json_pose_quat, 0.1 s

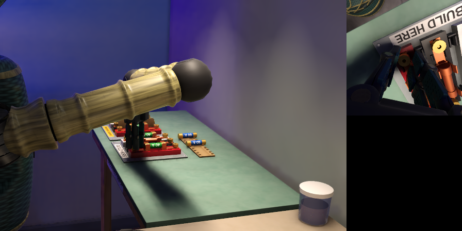R 599 185 58, 0 0 -100, 74 67 0, 26. Base. Camera -19 -1398 621, 42 87 -26, 90 -43 3
{"arm": {"position": [0.599, 0.185, 0.058], "rotation": [0.003, 0.405, 0.914, -0.001], "gripper": 0.026}, "base": [0.000, 0.000, 0.000]}

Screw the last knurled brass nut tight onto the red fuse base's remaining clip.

{"arm": {"position": [0.598, 0.186, 0.057], "rotation": [0.002, 0.199, 0.980, -0.001]}}
